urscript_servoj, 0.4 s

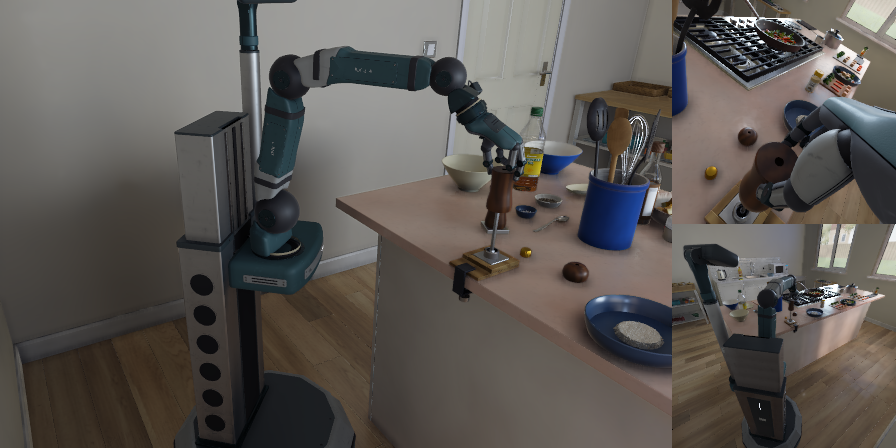R joints 11 1 90 48 29, 591 -73 222, 17 26 -95, 83 -55 0, 27, tips 15 18 124, 16 74 125, 7 45 63. Torso joints 481. Base. Camera 457 -1208 578, -18 90 -41, 98 20 2
servoj([0.1917, 0.0232, 1.5738, 0.8400, 0.4974])
rq_move(184)
set_thumb([0.015, 0.018, 0.124])
set_index([0.016, 0.074, 0.125])
set_middle([0.007, 0.045, 0.063])
set_torso([0.481])
set_base([0.000, 0.000, 0.0000])

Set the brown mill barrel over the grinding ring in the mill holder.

servoj([0.1864, 0.0206, 1.7615, 0.6540, 0.4966])
rq_move(225)
set_thumb([0.017, 0.040, 0.119])
set_index([0.018, 0.052, 0.120])
